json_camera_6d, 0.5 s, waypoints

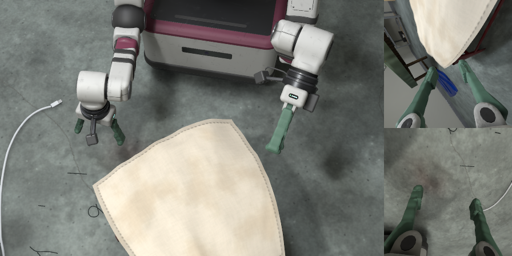R -238 13 1316, -7 50 86, -96 -27 8, 100. L 173 31 1044, -33 92 20, 27 -11 96, 46. Camera 1297, -1 -48 -88
{"right": {"position": [-0.238, 0.013, 1.316], "rotation": [-0.266, 0.823, -0.502, -0.961, -0.265, 0.075], "gripper": 0.100}, "left": {"position": [0.173, 0.031, 1.044], "rotation": [-0.904, -0.370, 0.216, 0.272, -0.107, 0.956], "gripper": 0.046}}

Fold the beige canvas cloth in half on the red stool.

{"right": {"position": [-0.238, 0.013, 1.316], "rotation": [-0.266, 0.823, -0.502, -0.961, -0.265, 0.075], "gripper": 0.100}, "left": {"position": [0.177, 0.039, 1.086], "rotation": [-0.597, -0.487, 0.637, 0.642, 0.185, 0.744], "gripper": 0.046}}
